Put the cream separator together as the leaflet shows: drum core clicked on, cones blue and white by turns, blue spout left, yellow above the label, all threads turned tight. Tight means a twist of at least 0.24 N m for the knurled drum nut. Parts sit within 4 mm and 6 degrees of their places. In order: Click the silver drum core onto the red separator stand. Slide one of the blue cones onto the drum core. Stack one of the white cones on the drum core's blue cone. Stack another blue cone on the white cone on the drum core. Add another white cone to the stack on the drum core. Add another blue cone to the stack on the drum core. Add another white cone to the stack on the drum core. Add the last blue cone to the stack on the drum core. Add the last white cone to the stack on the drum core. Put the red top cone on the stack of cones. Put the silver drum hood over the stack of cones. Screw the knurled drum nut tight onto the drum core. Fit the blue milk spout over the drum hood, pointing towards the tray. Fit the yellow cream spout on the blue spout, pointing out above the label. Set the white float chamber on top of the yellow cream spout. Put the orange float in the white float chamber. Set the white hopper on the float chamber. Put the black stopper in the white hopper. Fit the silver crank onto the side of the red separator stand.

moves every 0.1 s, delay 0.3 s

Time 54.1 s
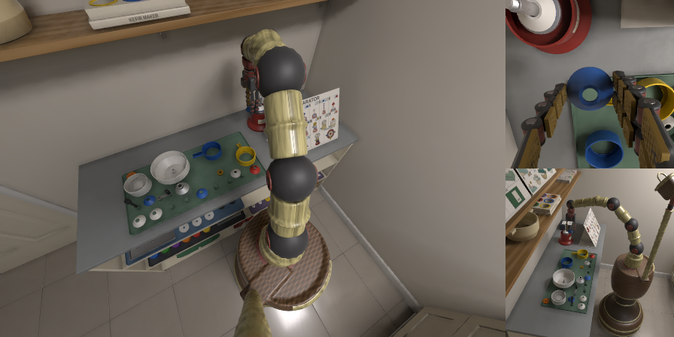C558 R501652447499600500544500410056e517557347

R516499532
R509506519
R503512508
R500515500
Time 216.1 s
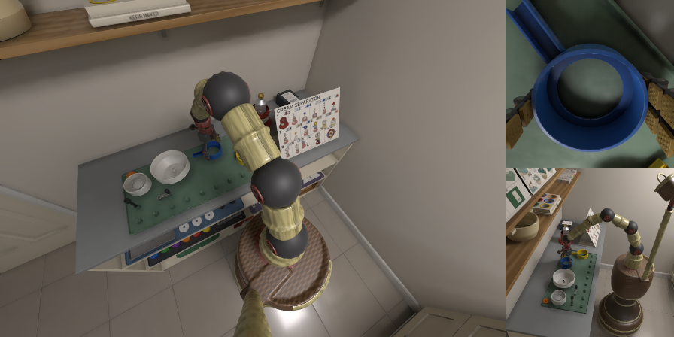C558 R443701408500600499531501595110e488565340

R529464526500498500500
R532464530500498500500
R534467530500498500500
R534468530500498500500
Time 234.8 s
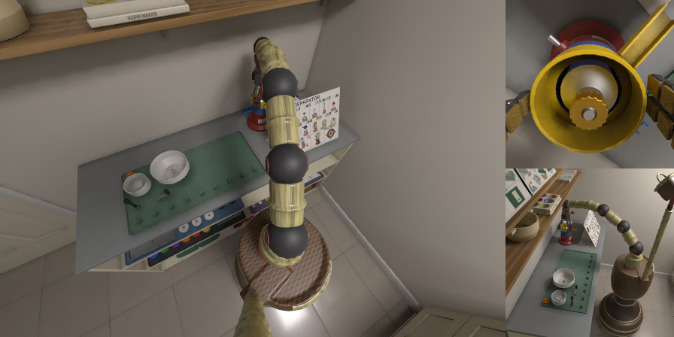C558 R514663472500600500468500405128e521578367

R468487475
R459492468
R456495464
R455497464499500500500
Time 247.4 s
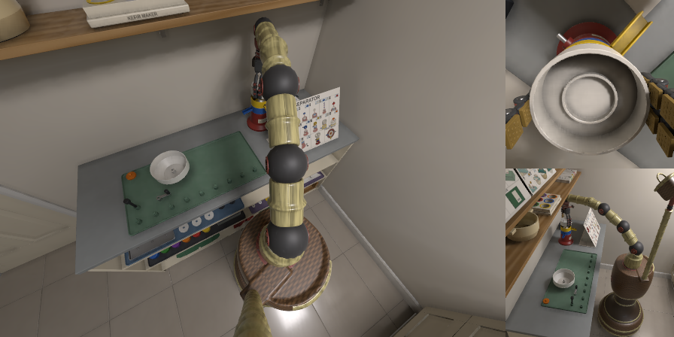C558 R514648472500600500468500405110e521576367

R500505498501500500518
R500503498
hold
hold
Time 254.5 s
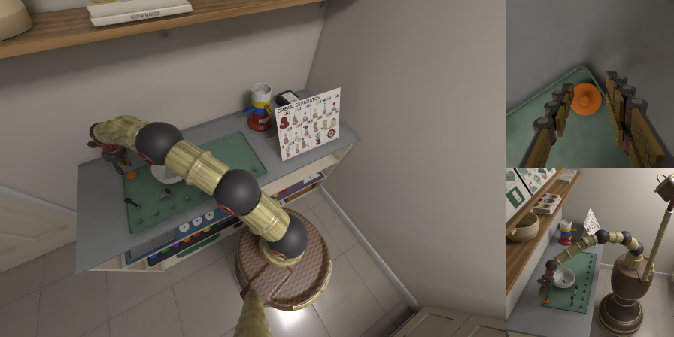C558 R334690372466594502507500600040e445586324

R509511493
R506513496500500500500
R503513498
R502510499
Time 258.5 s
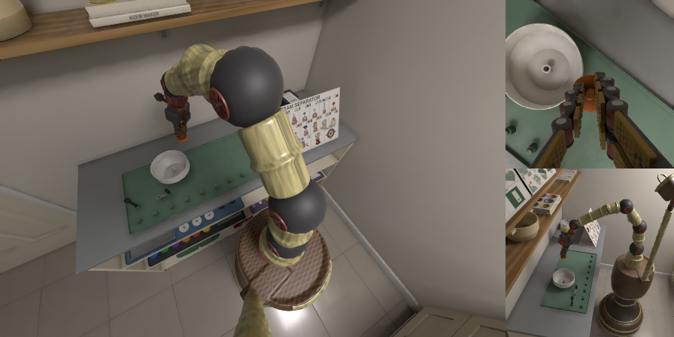C558 R419649396468594513539500592012e500542312

R553487523500505499500
R552488524500505499500
R552488525500505499500
R551488526500505499500
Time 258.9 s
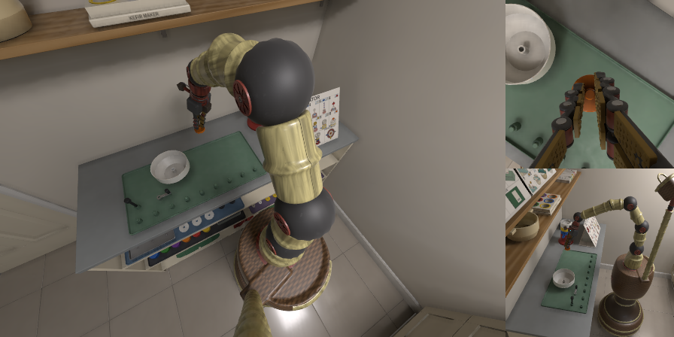C558 R440643404469594515546500589012e509539309

R550488528500505499500
R549489530501506499500
R548490532501506499500
R546491533501505499500
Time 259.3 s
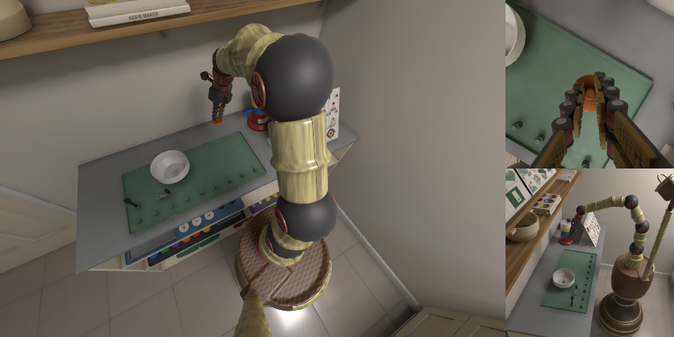C558 R461639414470594517552501586012e515538309

R545491535500505499500
R543491537500505499500
R542492539501506500500
R539493541501506500500
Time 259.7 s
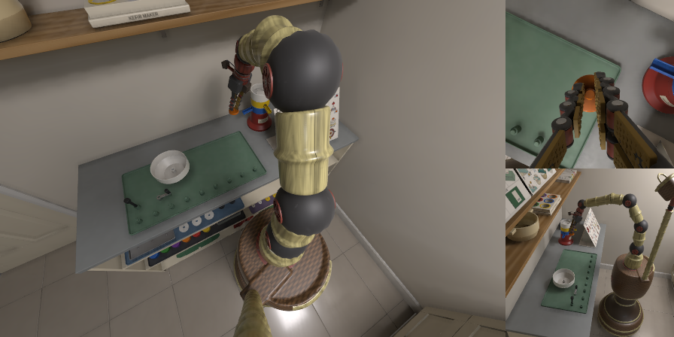C558 R481635427472594519558500582012e519539314

R537493542501506499500
R533495544501506499500
R530497546501506500500
R526498548501506500500
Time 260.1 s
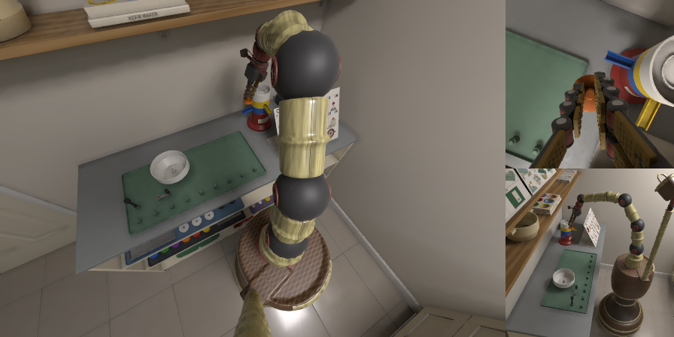C558 R498633444474594521564501577012e523542325

R522500546501507500500
R515504537501506499500
R509506525502505499500
R503510511502504500500
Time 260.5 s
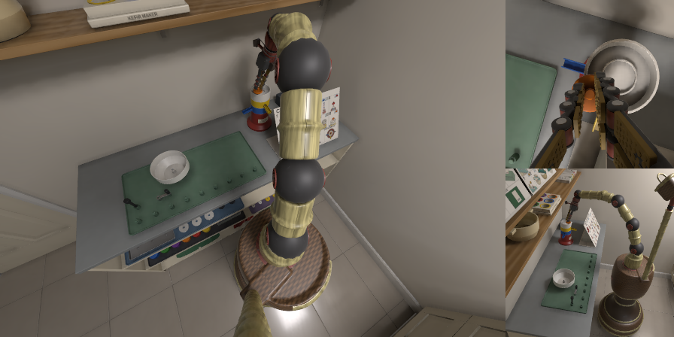C558 R510632463476594523570501571012e527551341

R500511502
R500508498
hold
R500499499
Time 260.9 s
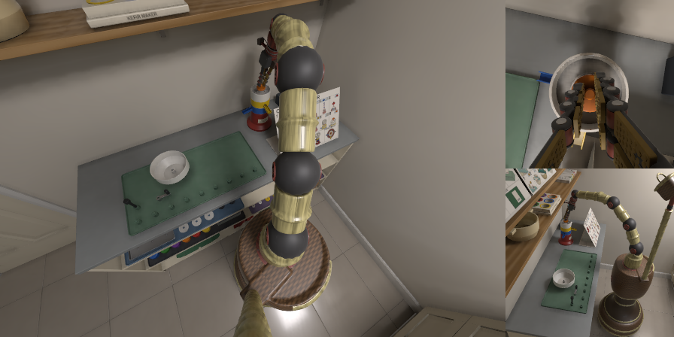C558 R514636472478594525575500566012e528558350

R499499499
hold
hold
R499498497
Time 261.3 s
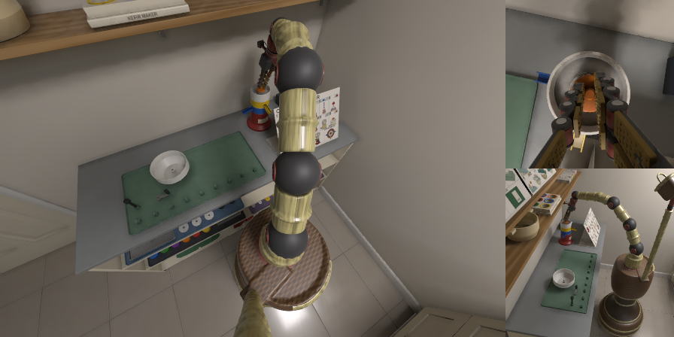C558 R514638473478594526575500566012e528558350

R498498497
R498498497
hold
hold
hold
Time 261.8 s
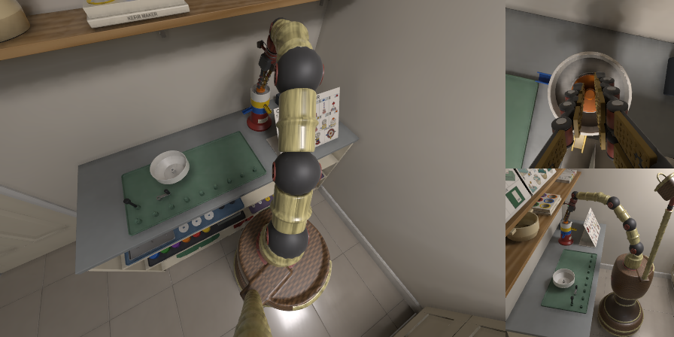C558 R513638472478594526575500566012e528558350

R501501499
R501505499
R500507498
R500506498500500500524
R500502498
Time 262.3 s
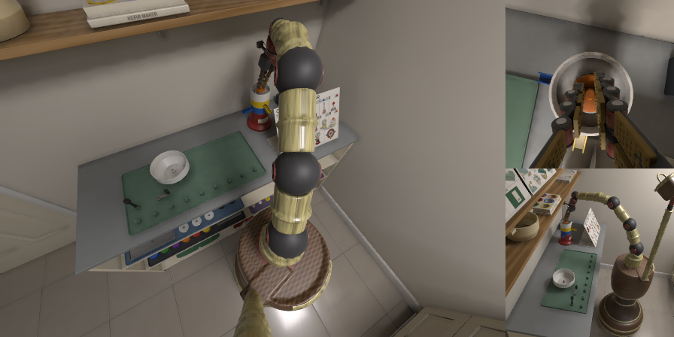C558 R513639472478594526575500566012e528558350

R500500498
hold
hold
hold
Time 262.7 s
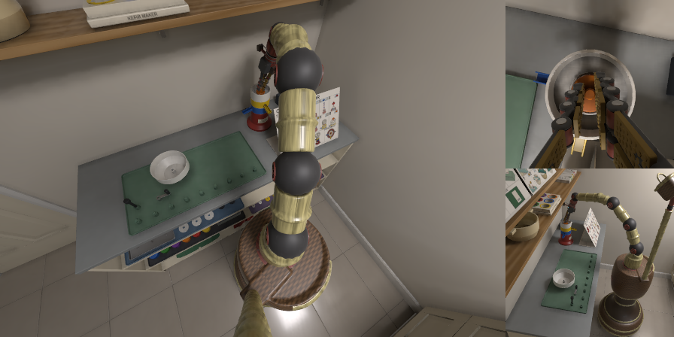C558 R513642472478594525575500566012e528559351

hold
hold
hold
hold
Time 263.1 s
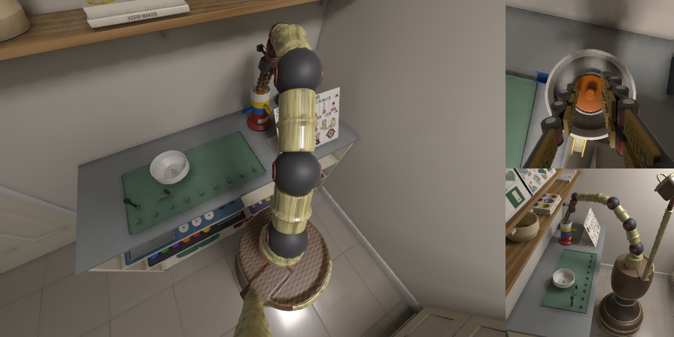C558 R513642472478594525575500566032e528559351

R502489496
R503481493
R500477488501498500500
R492481483501496500500
R478488475500494500500
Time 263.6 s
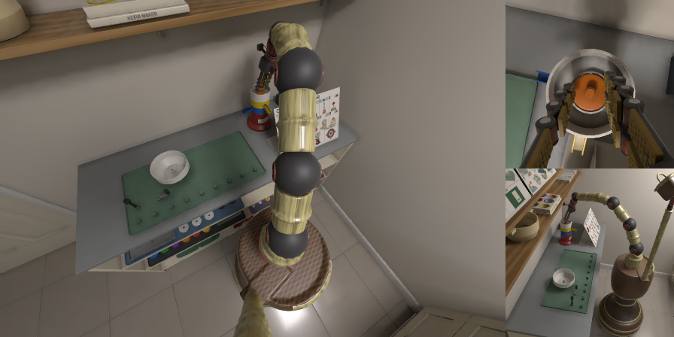C558 R514640472478594525575500566036e528559350

R466496468500492501500
R459502463500492501500
R456504461501493501512
R456505462501494501500
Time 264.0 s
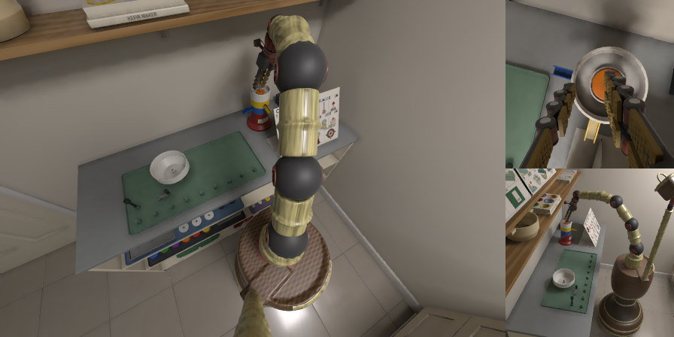C558 R508634464476594525571500571036e526553344

R457507462500494501500
R457508464500494501500
R456510464500494501500
R456510463499494501500
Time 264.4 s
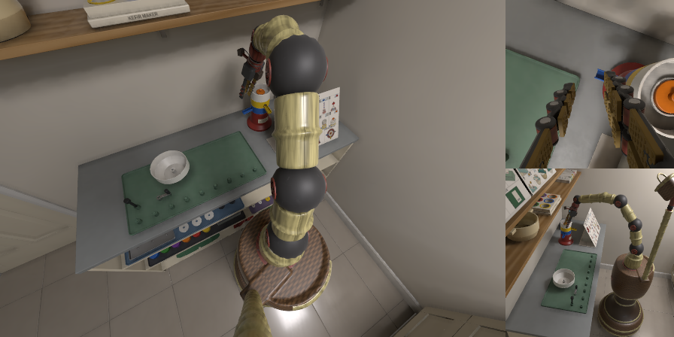C558 R490637449473593524563499577036e521547333

R457510463499494501500
R457510464500494501500
R457511463500494501500
R456512463500494501500
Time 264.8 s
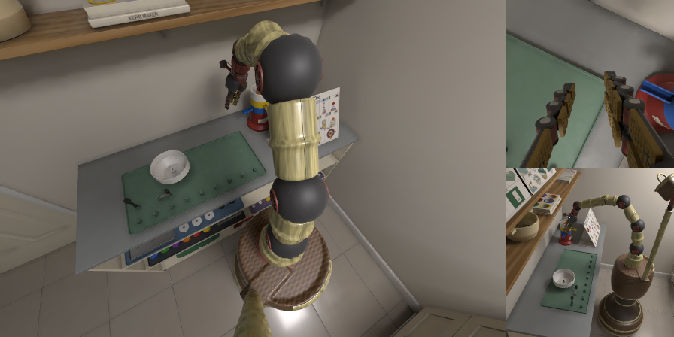C558 R472641435470593521557500582038e517543324

R456512465500495501500
R457513465500495501500
R457514465500494501500
R457513465500494502500
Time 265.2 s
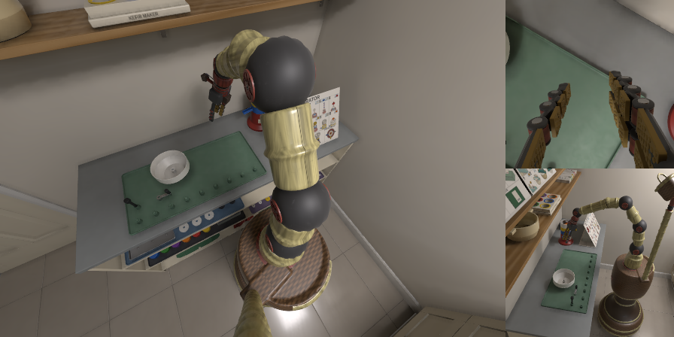C558 R453647421468593519550499587048e512542318

R457513465500494502500
R458514466500494502500
R458516466500494501500
R458517466500494502500
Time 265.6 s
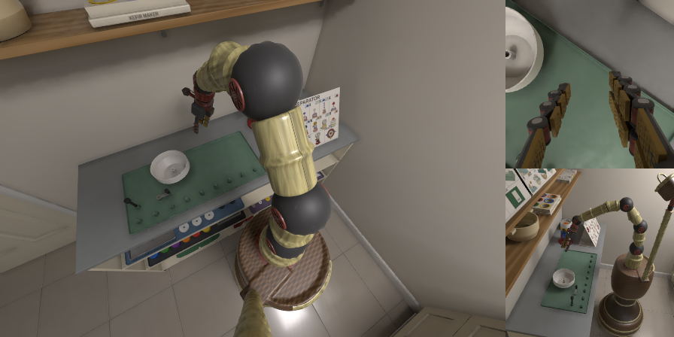C558 R435653407465592517543499590048e507542314

R458517466500494502500
R459518467500494502500
R460519468500494502500
R461522469500494502500
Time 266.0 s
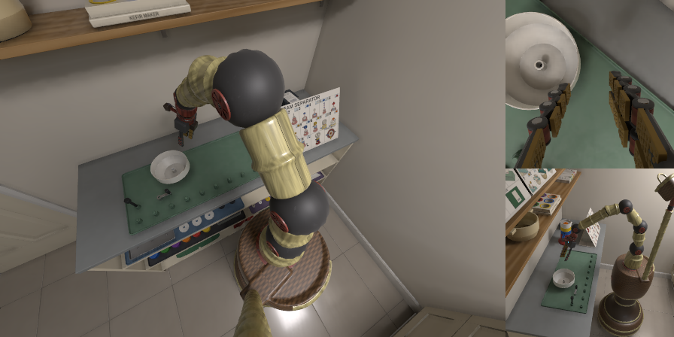C558 R417661393463592514535499594048e500543313

R463524471500493502500
R473524478500493502500
R484523486500494502500
R493526494
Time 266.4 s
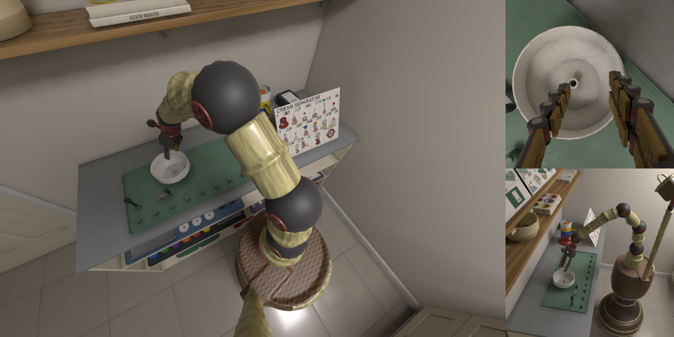C558 R399670380461591512527499596048e492547313

R498529499
R501529500
R502522500
R502511500
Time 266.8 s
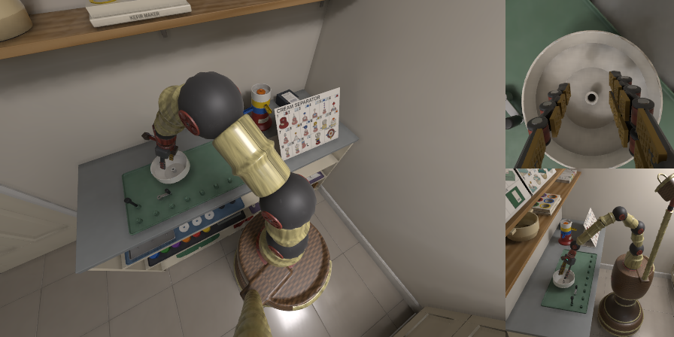C558 R393681375459591509520499598048e485552315

R502502500
hold
hold
hold
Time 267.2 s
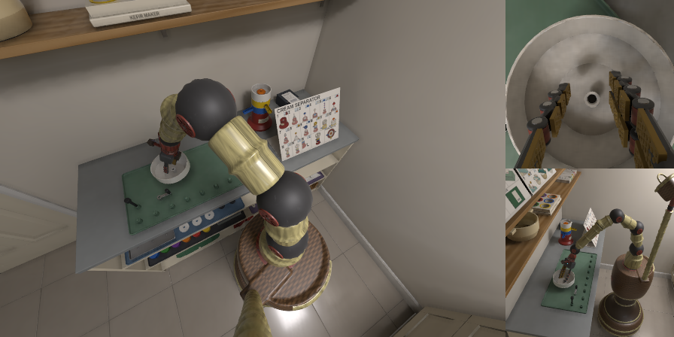C558 R393689375459591509520500598048e481556318

hold
R502498501
R503499502
hold
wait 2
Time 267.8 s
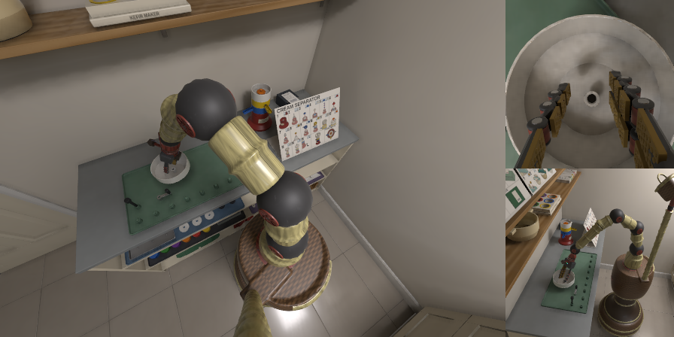C558 R393690375459591509520500598048e481556318

R503505499499499500494
R504513498
R504517499
R502513500
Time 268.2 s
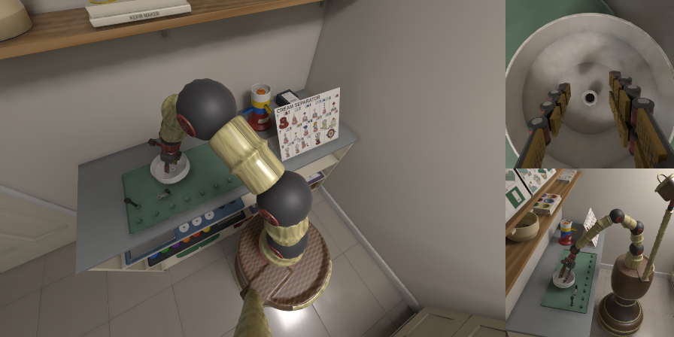C558 R393690375459591509520500598048e481557318

R502506500
R502501499
hold
R501498500500500500460
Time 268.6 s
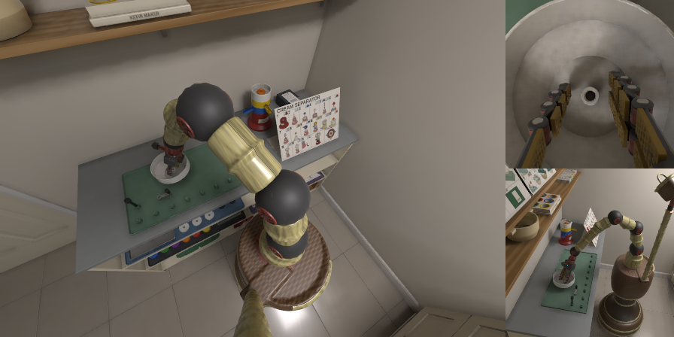C558 R394697375459591508519501598045e480560320

R501498500500500500460
R501498500500500500461
hold
hold
